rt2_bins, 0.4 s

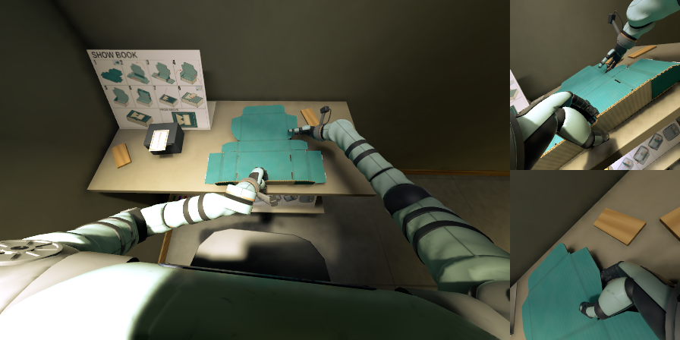R 612 -96 42, 8 96 -26, 64 -25 -73, 35, tips 14 21 105, 17 65 106, 4 72 105. L 363 0 42, 13 -33 -93, -99 -8 -11, 19, tips 13 -24 105, 18 -55 106, 4 -55 105. Base. Head 6 56. Camera 110 6 602, 47 5 -88, 10 -100 -1

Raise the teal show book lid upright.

0 130 127 126 128 128 128 116 127 117 128 129 133 126 127 124 128 132 128 163 134 129 122 82 128 143 128 127 113 128 128 113 128 128 128 128 128 128
